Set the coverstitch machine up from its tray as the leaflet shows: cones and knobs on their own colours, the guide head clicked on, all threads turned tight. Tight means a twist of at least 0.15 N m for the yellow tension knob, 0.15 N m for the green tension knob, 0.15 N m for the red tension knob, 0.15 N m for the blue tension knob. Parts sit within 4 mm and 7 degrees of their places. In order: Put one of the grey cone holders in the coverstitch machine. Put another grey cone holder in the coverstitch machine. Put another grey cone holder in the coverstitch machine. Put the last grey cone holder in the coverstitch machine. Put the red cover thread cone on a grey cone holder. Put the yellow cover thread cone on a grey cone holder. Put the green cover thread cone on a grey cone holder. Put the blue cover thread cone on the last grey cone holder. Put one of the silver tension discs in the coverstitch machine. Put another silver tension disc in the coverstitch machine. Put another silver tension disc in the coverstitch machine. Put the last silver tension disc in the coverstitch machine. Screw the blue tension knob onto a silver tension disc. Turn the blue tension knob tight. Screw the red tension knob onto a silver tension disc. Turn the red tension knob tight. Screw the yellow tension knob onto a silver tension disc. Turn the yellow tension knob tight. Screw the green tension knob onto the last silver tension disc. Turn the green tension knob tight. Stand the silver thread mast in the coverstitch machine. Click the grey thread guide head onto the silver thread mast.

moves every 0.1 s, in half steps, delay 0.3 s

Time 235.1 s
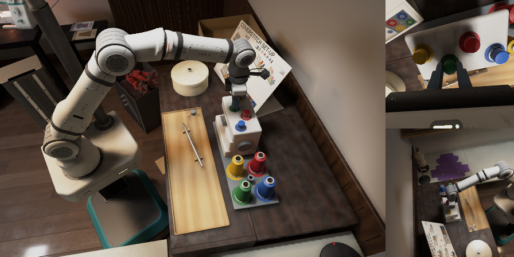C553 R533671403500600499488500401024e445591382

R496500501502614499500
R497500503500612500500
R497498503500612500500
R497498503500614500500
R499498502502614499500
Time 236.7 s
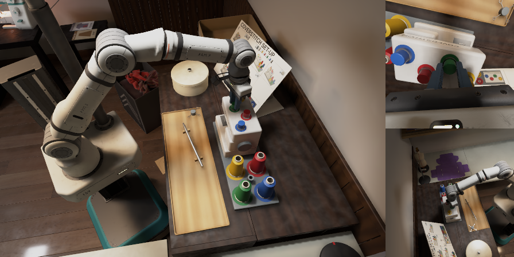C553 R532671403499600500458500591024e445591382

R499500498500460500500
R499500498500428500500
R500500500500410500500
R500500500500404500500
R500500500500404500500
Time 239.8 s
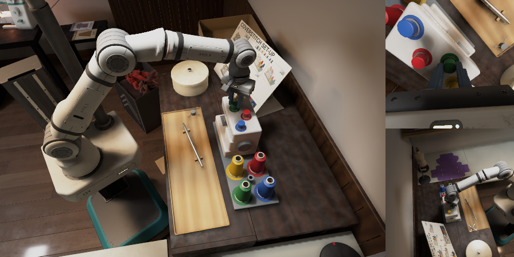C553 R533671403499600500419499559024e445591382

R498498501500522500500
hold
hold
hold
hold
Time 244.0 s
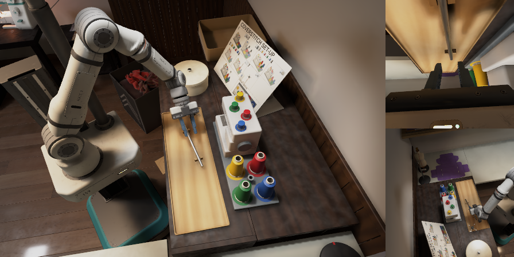C553 R488704392523570433595500532030e431587401

hold
R501514502
R499530504500498500500
R499542504
R501544502
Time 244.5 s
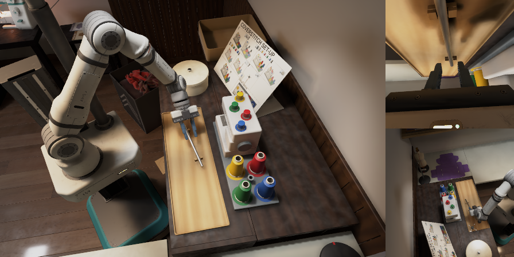C553 R488709392523570433595500532030e433589403

R500536500
R500524500
R500512500
hold
hold
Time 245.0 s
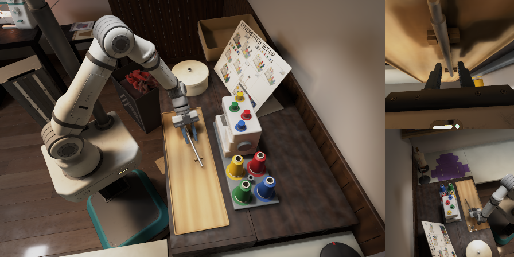C553 R488718392523570433594501533030e438595406

hold
R498500501500500500470
hold
hold
hold
hold
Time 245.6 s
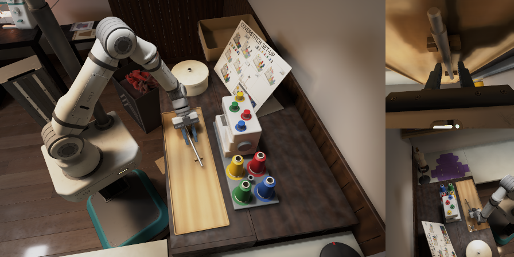C553 R488720392523570433594500533030e439596407

hold
hold
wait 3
R500470500
R500438500
R500410500
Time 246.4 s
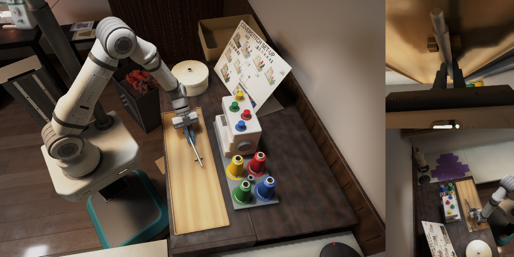C553 R488720392523570433594500533010e439596407

R500396500502500499500
R501390502513502500500
R499390502524502503500
R501392502533502505500
R505396503537502506500
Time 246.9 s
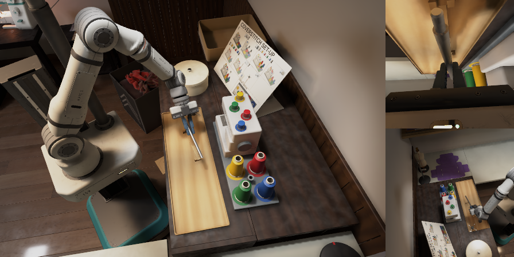C553 R488700393524572434594500534010e430586401

R517406493538502508500
R527418479538502508500
R545436464542502506500
R561450453544504508500
R571464443547504511500
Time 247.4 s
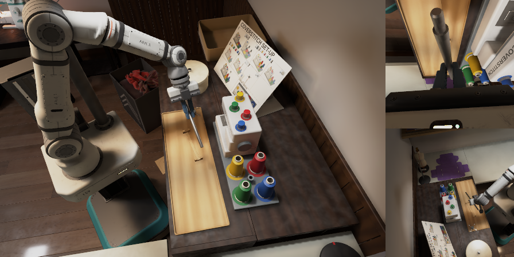C553 R490673392518590460595494530010e411571382

R576474440550504512500
R577476437550504512500
R577474437550504512500
R577474437548502513500
R575474438548502513500
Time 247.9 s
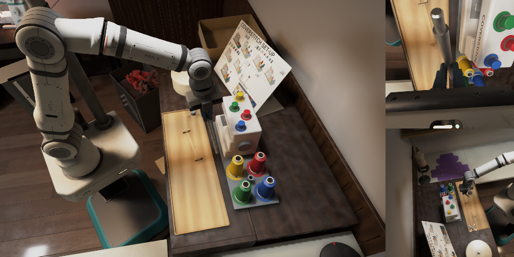C553 R507662378509600501597491523010e413570370

R575472436546504514500
R577472435544504514500
R577476437540504515500
R574486439538502514500
R561512446531502512500
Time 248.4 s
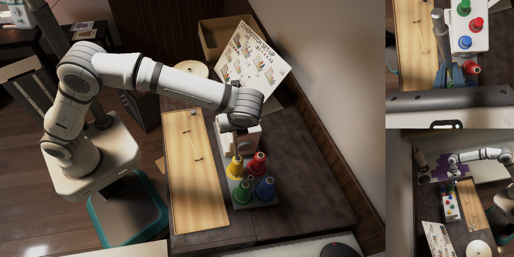C553 R527654361498590544598494516010e436583355

R548540459526502509500
R531572478517502508500
R514592492510500505500
R504584499
R500564500
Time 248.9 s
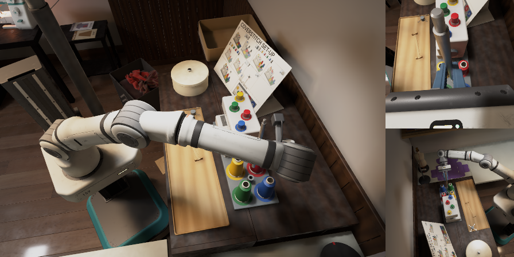C553 R544657346491573568599499514010e460613337

R500534500
R498512501
hold
hold
R501506502
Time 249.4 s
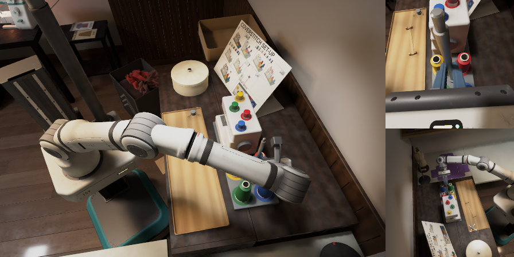C553 R545674345490571570599501514010e464621335

R501514502
R501520502
R500524500
R500530500
R500536500
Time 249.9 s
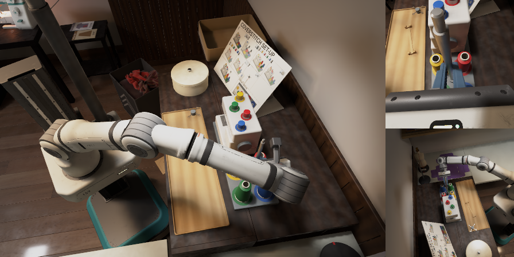C553 R545676345490571570599501514010e464621335

R500534500
R500526500
R500518500
R498512501
hold
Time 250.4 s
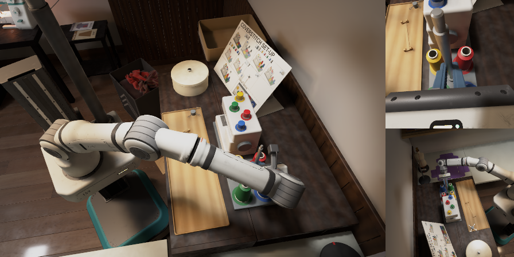C553 R545684345490571570599501514010e465624334

hold
R500502500
hold
R500502500500500500530
hold
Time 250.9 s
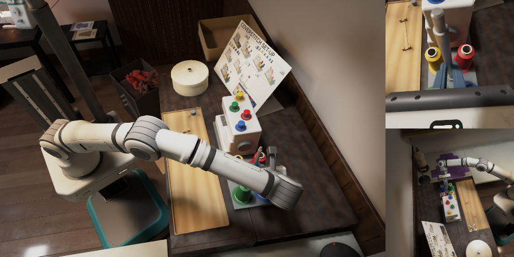C553 R545686345490571570599500514010e465624334

hold
hold
hold
hold
hold
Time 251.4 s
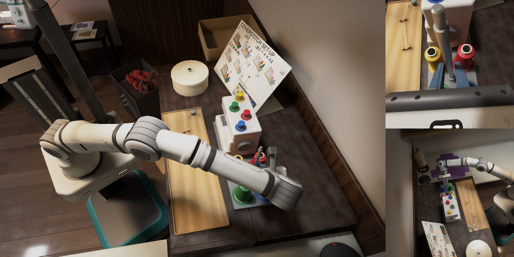C553 R545687345490571570599501514024e465625334

hold
hold
R500498500
R499494496
R501476483
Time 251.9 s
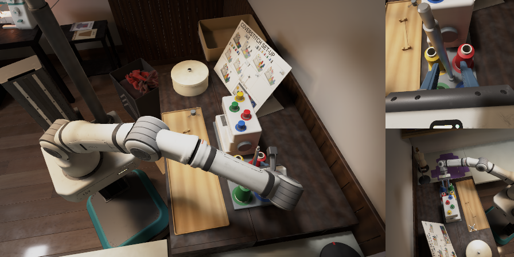C553 R545686345490571570599500514040e465625334

R505454467
R506426465
R504404470
R503390482496504495500
R504388493494506487500
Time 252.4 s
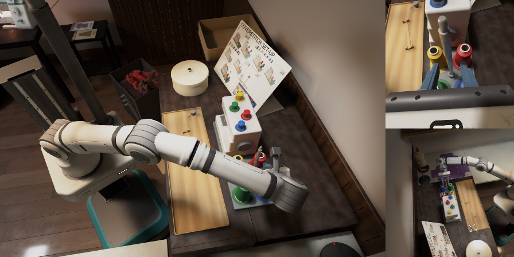C553 R545679341490571570599500514040e465626333

R502386501492506481500
R501394504492508479500
R496412516492508481500
R486436531493508483500
R477468551493508483500
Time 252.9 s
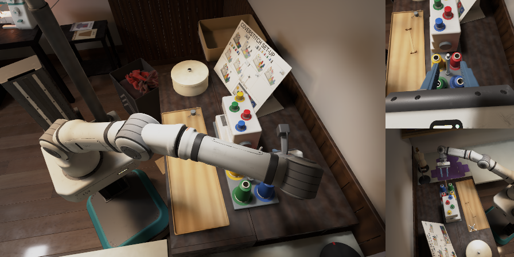C553 R546651337500575567599491510040e461619332

R467496566493508483500
R459522579490510482500
R457540586488512481500
R453548587486512481500
R452550585485512484500
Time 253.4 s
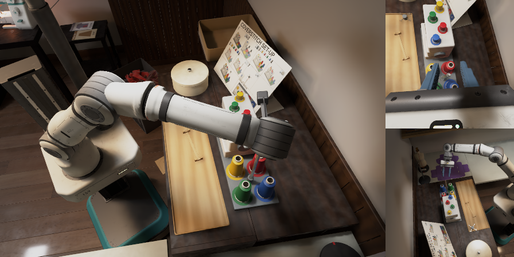C553 R541641350517578561597476503040e445593342

R452548585484512488500
R450548586483510491500
R450548586484508494500
R450548586483508499500
R450548586482506503500
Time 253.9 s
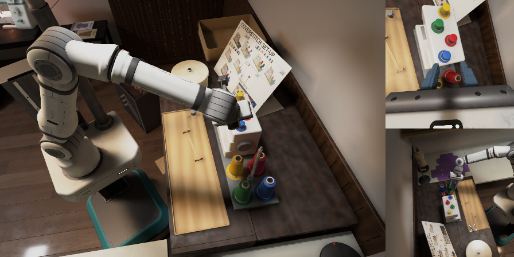C553 R529653373535581547592462497040e424575357

R450548586483504505500
R448548584482502510500
R446548585481500514500
R447548587482498516500
R447548587482498518500
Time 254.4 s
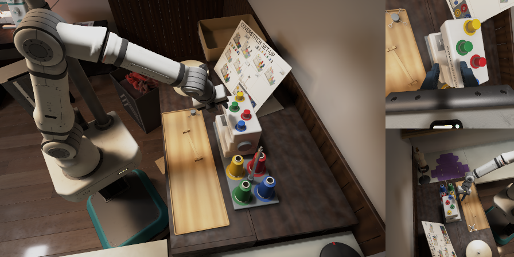C553 R516666396537588531592462498040e414570368

R446548585483496520500
R446548585482494522500
R445552583483494522500
R448558578485494519500
R457568565486492517500
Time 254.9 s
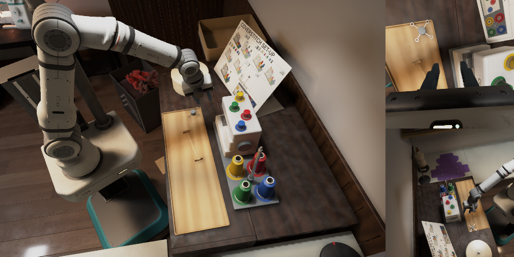C553 R502679419521596516597478506040e416572379

R467580550486492517500
R479592529488494516500
R488598514491496513500
R493586506
R497564503
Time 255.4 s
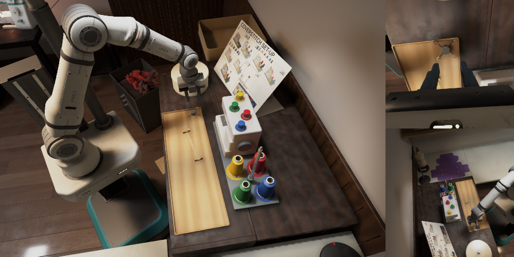C553 R491697437504600502599496514040e425581394

R500534500
hold
hold
hold
hold
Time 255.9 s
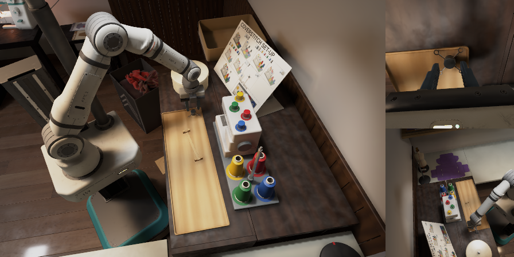C553 R490714438500600500599500516040e435590402

R499512498
R499524498
R500530500
R501528502
R498522501
R500514500
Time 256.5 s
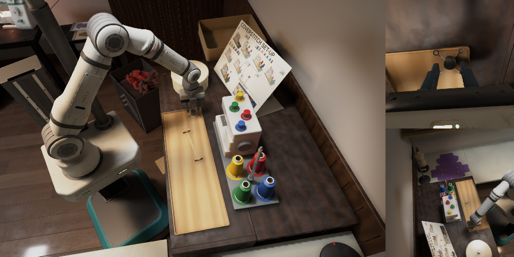C553 R490717438500600500599500516040e436591403

hold
hold
hold
R500500500500500500460
hold
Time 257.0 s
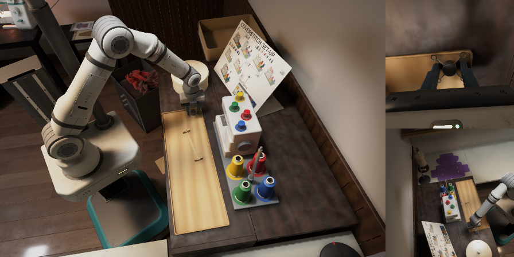C553 R490722438500600500599500516040e438594404

hold
hold
hold
hold
R499484498
R499460498
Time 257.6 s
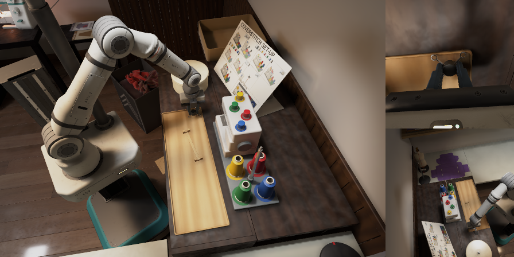C553 R490722438500600500599500516025e438594404

R503434489
R510418476
R517414459
R522418441
R526428427
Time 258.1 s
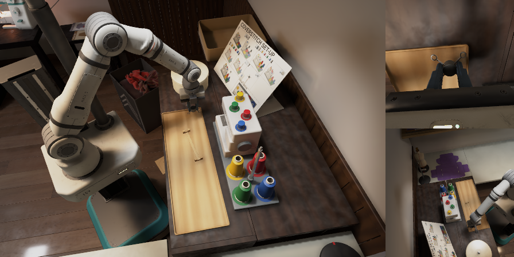C553 R490712436500600500599500516025e435590401

R529438421
R532444418
R533444415
R533444415
R531444416
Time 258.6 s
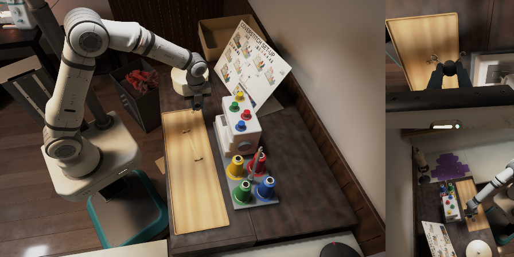C553 R497692419500600500599500516025e428581389

R534444417498502501500
R536444416
R539444420
R544444422
R549444425
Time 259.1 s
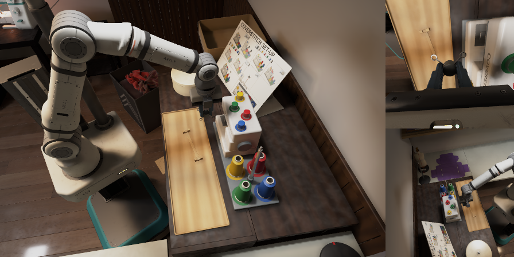C553 R505677396499600500599501515025e425576377

R554444430
R557444431
R559444432500502500500
R561444432
R561446432
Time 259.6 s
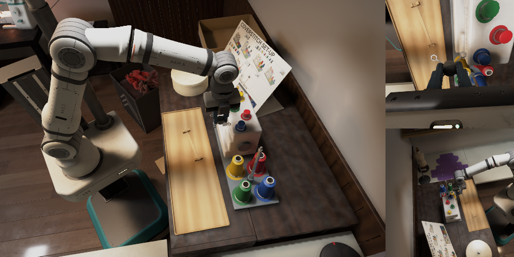C553 R518662376499600500599501515025e428577370

R560446434
R560446434
R558450435
R556460437
R546480451
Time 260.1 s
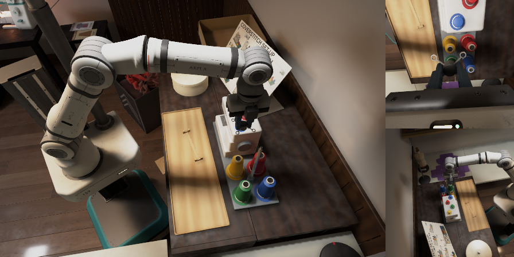C553 R533647358499600500599501514025e440585363

R529504471
R512514486
hold
R500502500
hold
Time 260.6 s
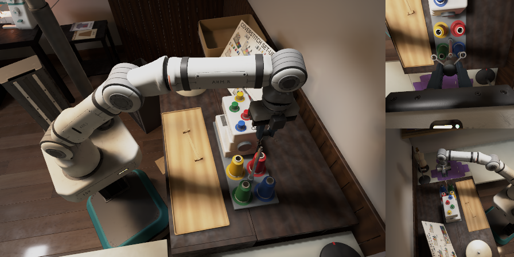C553 R545641345499600500599501514025e454599356

hold
R501520502
R501540502499498498500
R501550502
R498548501
R498538501
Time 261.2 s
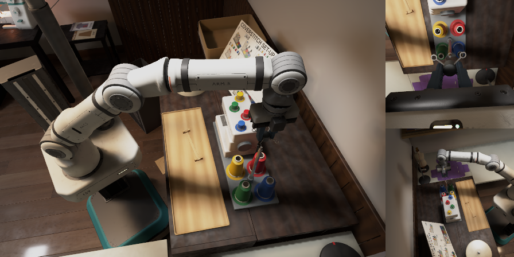C553 R545644344499600500599501514025e454599356

R500526500
R500516500
R500514500
R500518500
R500526500
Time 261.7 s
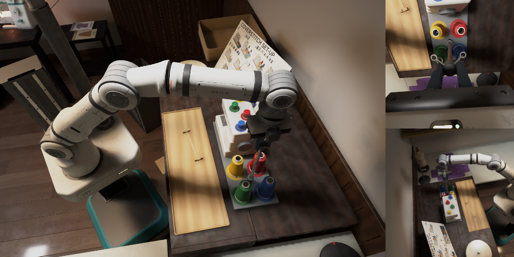C553 R545655345500600500599500515025e453597356

R500530500
R500530500
R500516500
R504504499
R504502499
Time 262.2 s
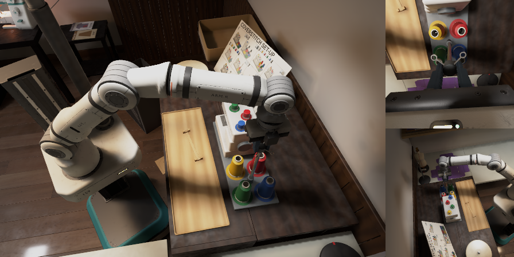C553 R545659345501600500599499515025e452597356

hold
hold
R500502500500500500523
R500500500
hold
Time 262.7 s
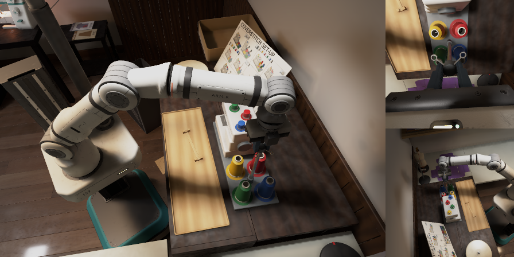C553 R545658345500600500599500515025e453597356

hold
hold
hold
hold
hold
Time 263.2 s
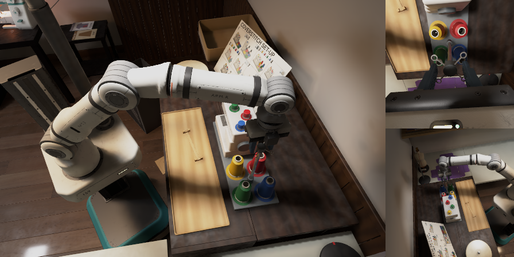C553 R545659345500600500599500515048e452597356

R500486500
R500466500
R496440501
R490418503
R476412503
R457422504
